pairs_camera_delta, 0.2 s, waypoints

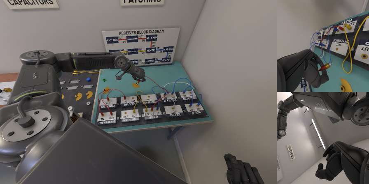R 272 186 305, 7 -84 53, -42 -51 -75, 12, tips 14 22 90, 14 57 91, 5 36 63, -8 34 55, -18 33 50. L 8 -74 649, 7 30 95, -97 -22 13, 1, tips 15 -29 90, 16 -47 91, 6 -38 53, -9 -36 47, -18 -36 43. Base. Head 29 53. Camera 1442, 0 -60 -80

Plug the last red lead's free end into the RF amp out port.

R: position x=+1 y=+0 z=+0 rotation rx=-0.1 ry=+0.0 rz=+0.1 thumb thumb_x=+0 thumb_y=-1 thumb_z=+0 index index_x=+0 index_y=+0 index_z=+0 middle middle_x=+0 middle_y=+0 middle_z=+0 ring ring_x=+0 ring_y=+0 ring_z=-1 little little_x=+0 little_y=+0 little_z=-1 | L: position x=-21 y=+16 z=-27 rotation rx=+8.1 ry=-8.0 rz=-13.6 grip=-1 thumb thumb_x=+2 thumb_y=-12 thumb_z=-6 index index_x=+3 index_y=+13 index_z=-8 middle middle_x=+0 middle_y=+0 middle_z=+0 ring ring_x=+0 ring_y=+0 ring_z=+0 little little_x=+0 little_y=+0 little_z=+0 | base forward=+0 left=+0 turn_left=+0.0
